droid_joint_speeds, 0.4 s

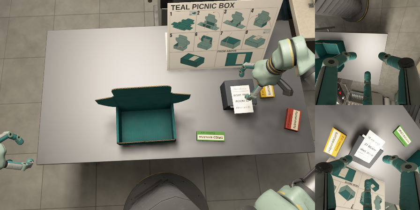R joints 123 93 -123 97 -120 107 85, 343 -569 180, 3 10 -99, 42 90 10, 82, tips 0 -49 146, 42 25 146, -42 25 146. L joints 107 42 -100 90 -100 100 106, 534 204 289, 0 -21 -98, 0 98 -21, 60, tips 0 38 147, 33 -19 147, -33 -19 147. Torso joints 464. Base. Camera 278 -121 1016, 22 -14 -97, -54 -84 0

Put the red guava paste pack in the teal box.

[-0.21, 0.45, 0.22, -0.04, -0.29, 0.04, -0.10, 0.37, 0.000, -0.010, 0.000, 0.007, 0.005, 0.000, -0.007, 0.003, 0.000, 0.00, 0.00, 0.00, 0.00, 0.00, 0.00, 0.00, 0.57, 0.000, 0.000, 0.000, 0.000, 0.000, 0.000, 0.000, 0.000, 0.000, 0.000, 0.000, 0.000, 0.000]
